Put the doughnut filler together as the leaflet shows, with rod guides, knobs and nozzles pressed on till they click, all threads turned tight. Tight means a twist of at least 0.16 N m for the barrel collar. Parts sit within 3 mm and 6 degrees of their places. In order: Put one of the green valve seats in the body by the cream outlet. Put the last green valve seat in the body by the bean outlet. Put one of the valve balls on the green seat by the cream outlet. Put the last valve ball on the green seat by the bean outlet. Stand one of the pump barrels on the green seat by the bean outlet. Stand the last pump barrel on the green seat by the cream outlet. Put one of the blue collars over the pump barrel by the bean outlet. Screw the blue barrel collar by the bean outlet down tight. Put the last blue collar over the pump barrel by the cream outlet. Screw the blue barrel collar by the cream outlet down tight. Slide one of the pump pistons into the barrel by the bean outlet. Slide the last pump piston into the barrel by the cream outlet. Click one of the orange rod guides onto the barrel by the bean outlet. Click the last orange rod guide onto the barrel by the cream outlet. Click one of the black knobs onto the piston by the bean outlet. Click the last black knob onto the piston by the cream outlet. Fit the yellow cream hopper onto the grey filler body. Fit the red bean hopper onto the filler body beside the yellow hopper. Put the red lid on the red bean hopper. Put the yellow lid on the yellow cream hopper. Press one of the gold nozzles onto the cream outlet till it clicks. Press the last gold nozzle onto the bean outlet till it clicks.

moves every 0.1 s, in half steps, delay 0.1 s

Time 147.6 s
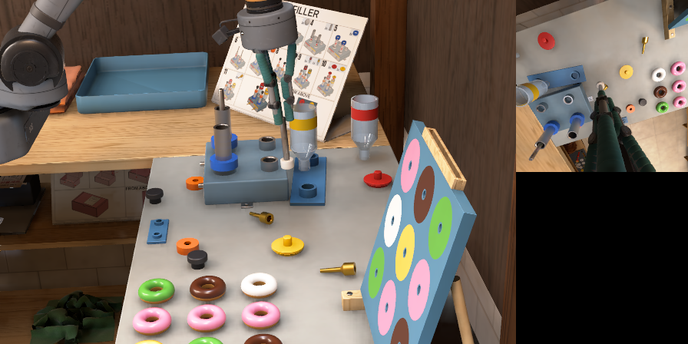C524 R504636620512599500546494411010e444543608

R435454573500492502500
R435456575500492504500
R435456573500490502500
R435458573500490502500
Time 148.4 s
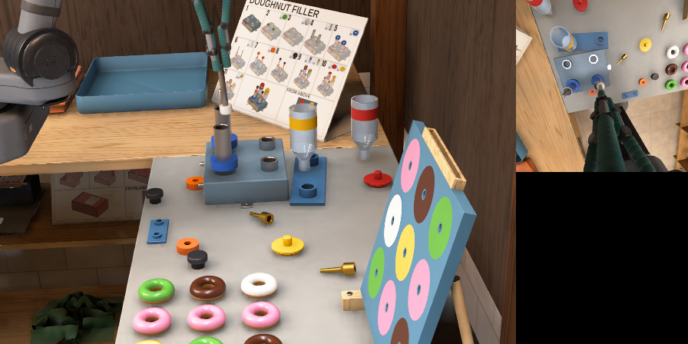C524 R477621650511599500556494418010e422532617

hold
R500502500
hold
hold
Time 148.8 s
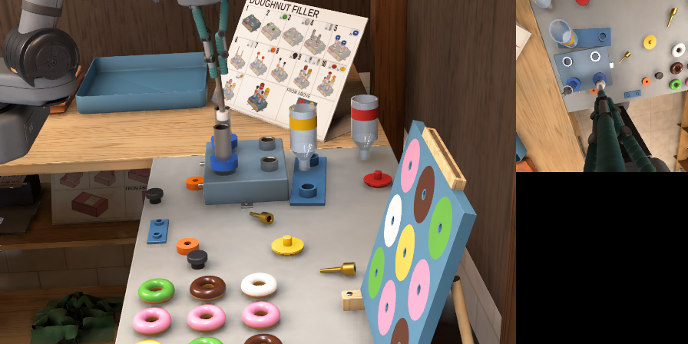C524 R476624651510599501557495418010e422532618

R500510500500500504500
R500522498500500508500
R500526500500500506500
R500524500
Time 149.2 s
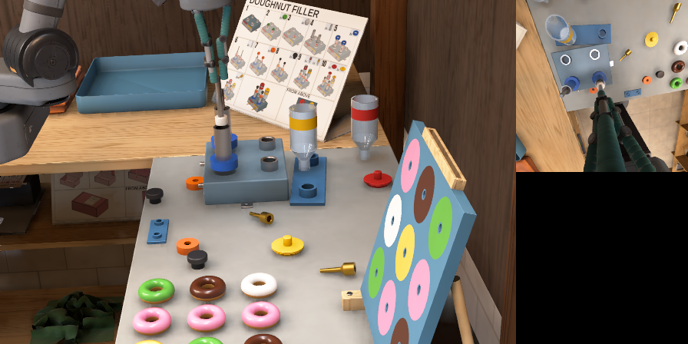C524 R476628651507600501557497418010e424533619

R500520500
R498518500
R500518500
R502514500
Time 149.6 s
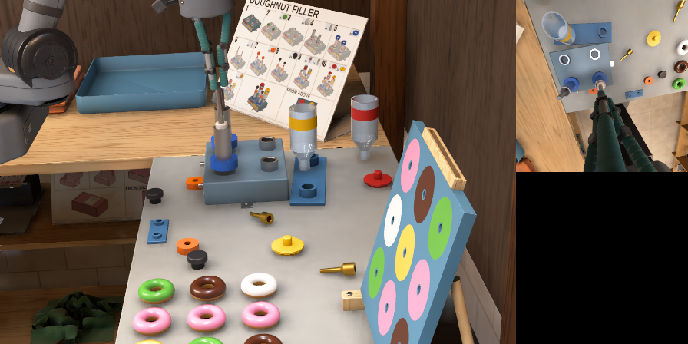C524 R476631651507600501557497418010e426534620

hold
hold
R502528500
R502546500
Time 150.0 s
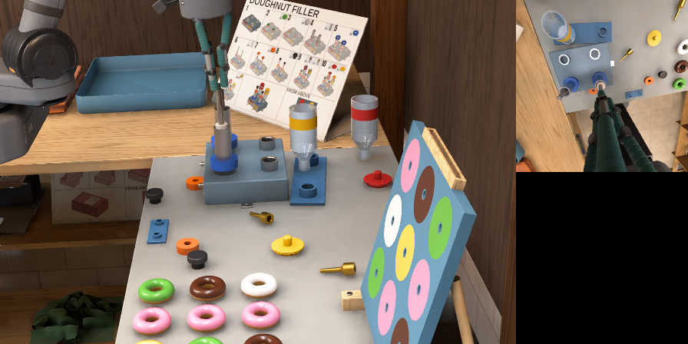C524 R476631651507600501557497418010e426534620

R502558500
R502560498
R500552498
R500542498
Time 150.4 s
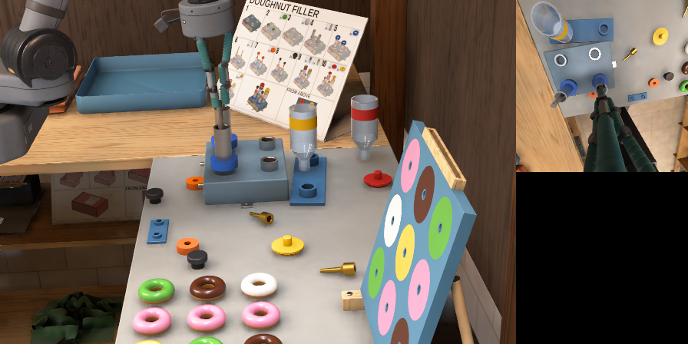C524 R476641651507600501557497418010e429536622

R500530498
hold
R500510498
R500502498
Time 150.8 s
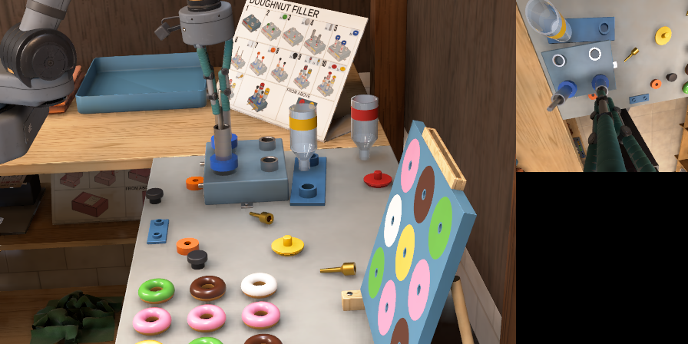C524 R476643651507600501557497418010e430536623

R500500500
hold
hold
R500500500500500500540
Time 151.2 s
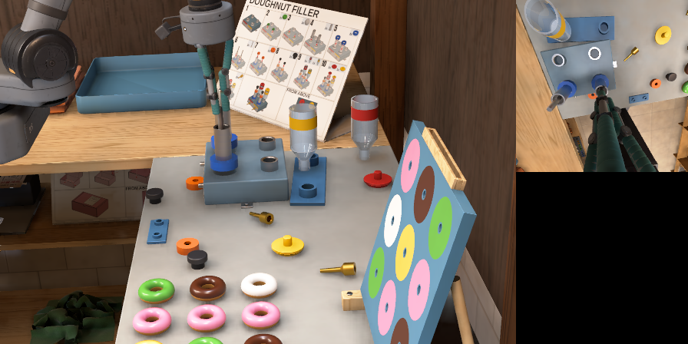C524 R476643651507600501557497418010e430536623

R500500500500500500540
R502500500500500500540
hold
R500500500
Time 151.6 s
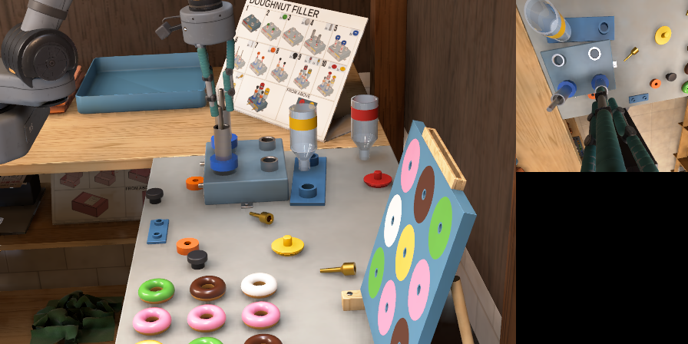C524 R476643651506600501557497418030e430536623

hold
hold
hold
R500488498
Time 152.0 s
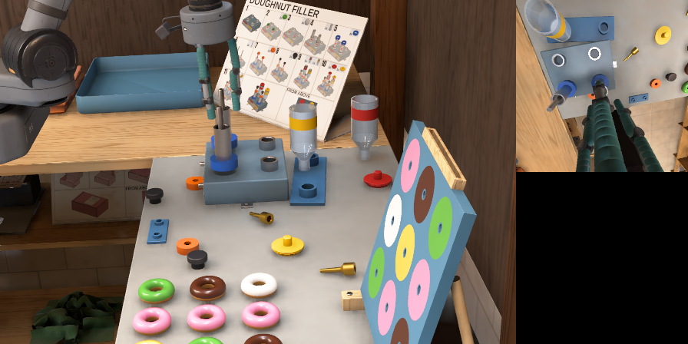C524 R476643651506600501557497418052e430536623

R498464494
R491464468500496502500
R481494429500492502500
R476520401500490504500
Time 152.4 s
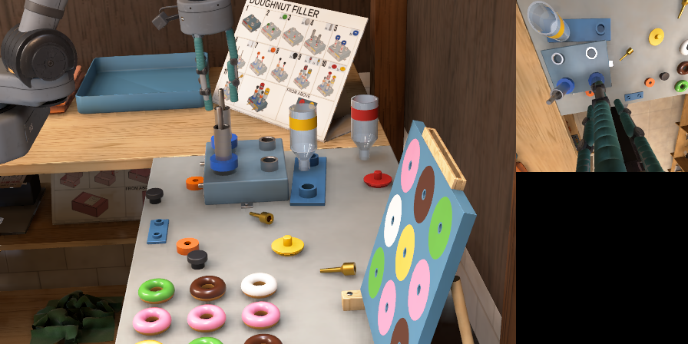C524 R475638646506600501559497419052e427535619

R473528393500490504500
R472532395498490504500
R472532397498490504500
R474536401498490504500e492508446
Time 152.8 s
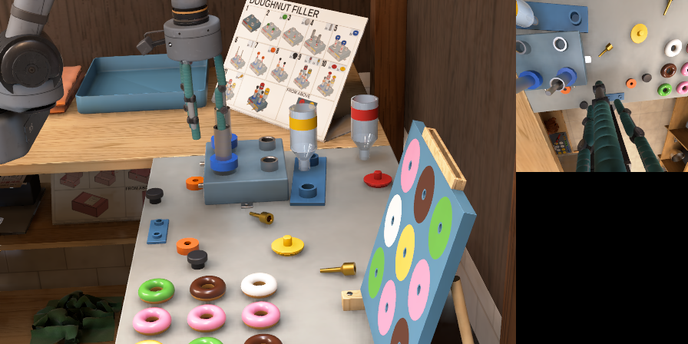C524 R469644623503600501565498424052e423533607

R474542401498490504500e500512448
R476554407500490502500
R479568419500492502500
R485584437498492502500
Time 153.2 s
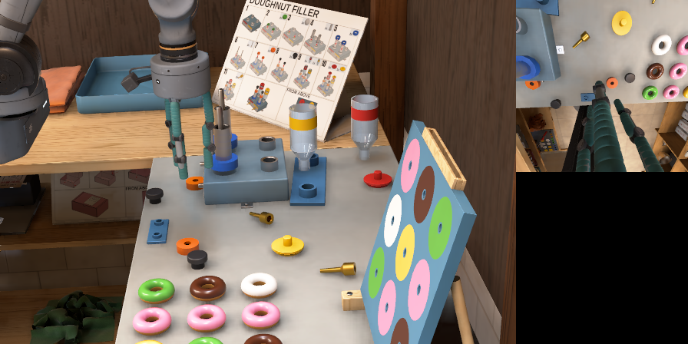C524 R464655601501600501571500429052e424536596

R488596453
R491590472498498502500
R497570488
R500544496
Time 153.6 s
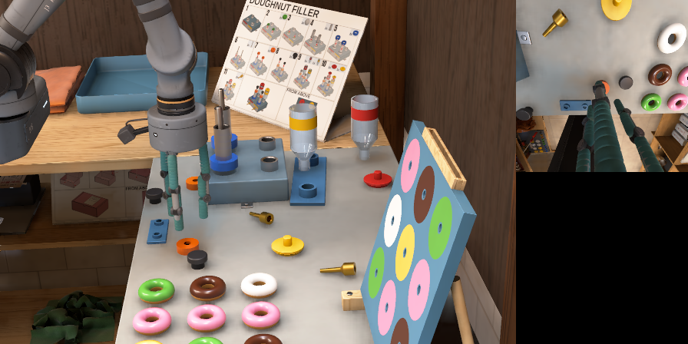C524 R461675592499600500573501432052e437545591

R500518500500500498500
hold
hold
hold
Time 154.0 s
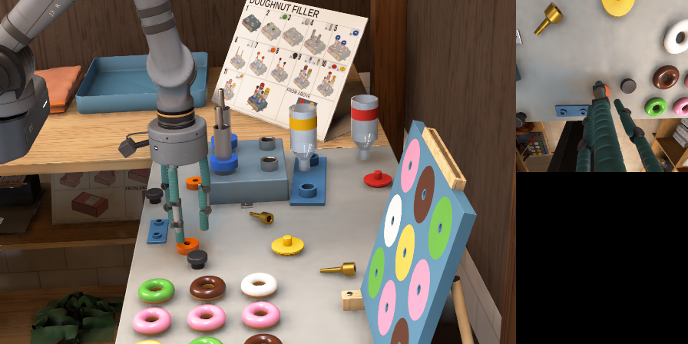C524 R461679592500600500573500432052e441549590

hold
R500518500
R500534500
R502538500
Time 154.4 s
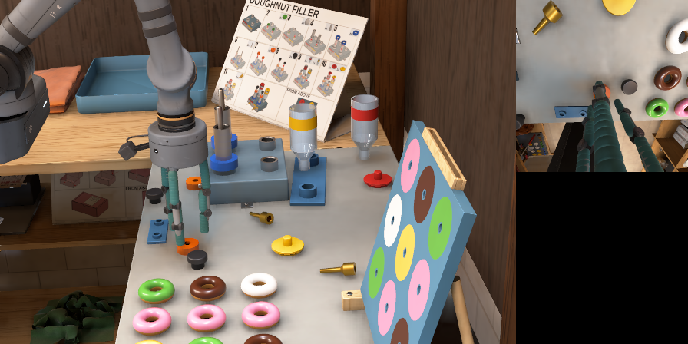C524 R461681592500600500573500432052e442551591

R502532500
R500520500
hold
hold
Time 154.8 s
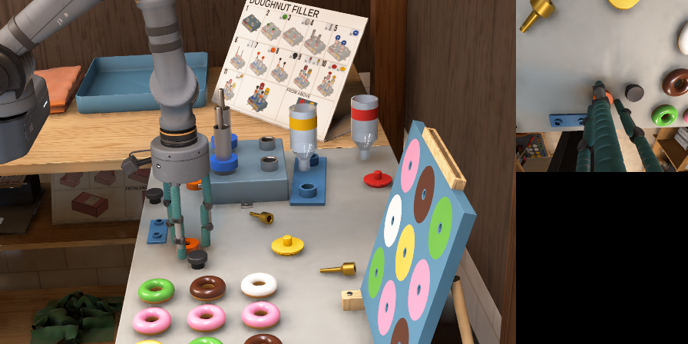C524 R462687592500600500573500432052e446556591

hold
R500500500500500500480
hold
hold
hold
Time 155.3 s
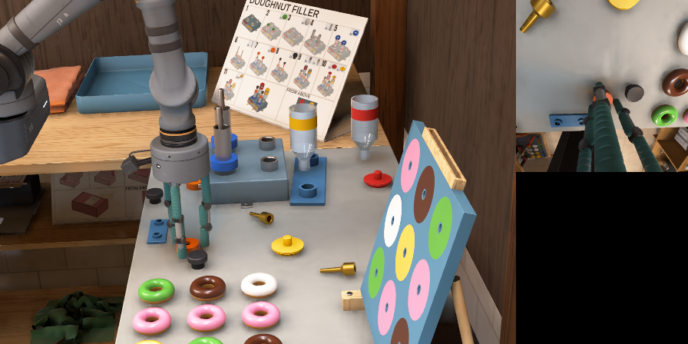C524 R462687592500600500573500432043e446556591

hold
hold
hold
R500500500500500500490
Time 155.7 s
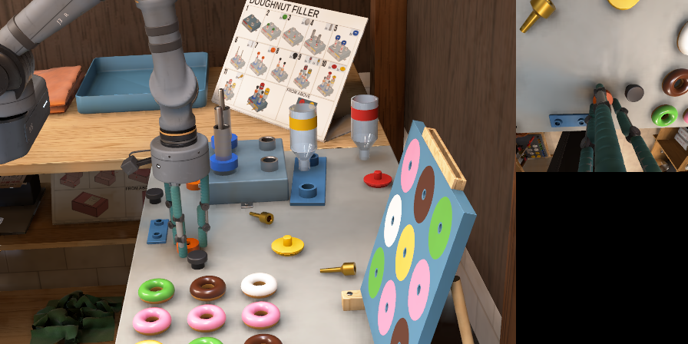C524 R462687592500600500573500432039e446556591

R500496500
R500474502
R500446502
R500418508
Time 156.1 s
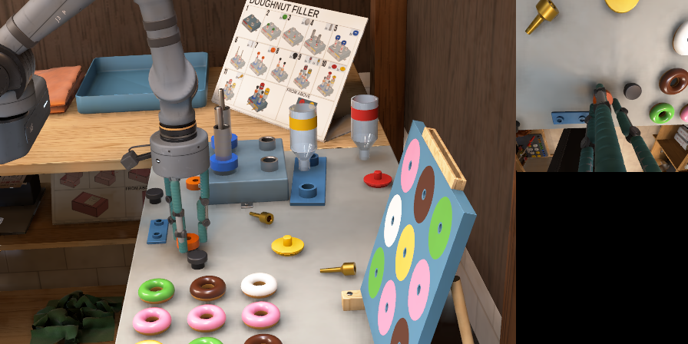C524 R462683592500600500573500432039e445554591

R501400516
R503394526
R506398538
R510406552
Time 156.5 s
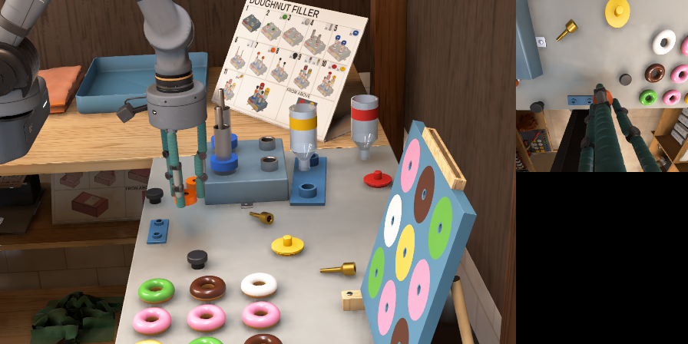C524 R462661597501600500573500432039e430540592

R513414567
R515424581
R516438591
R518452599
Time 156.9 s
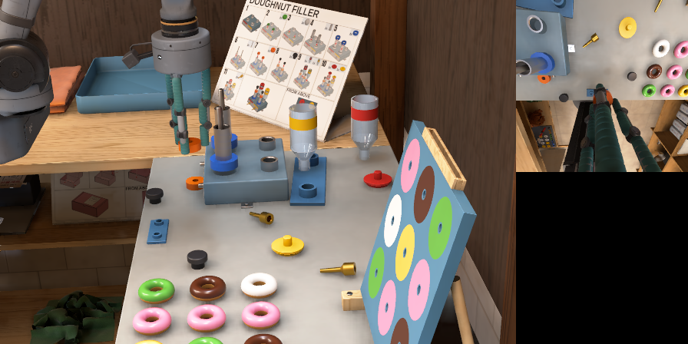C524 R465643612500600500573500432039e420533599

R520462605
R519472609500500500500
R519480609
R519484609
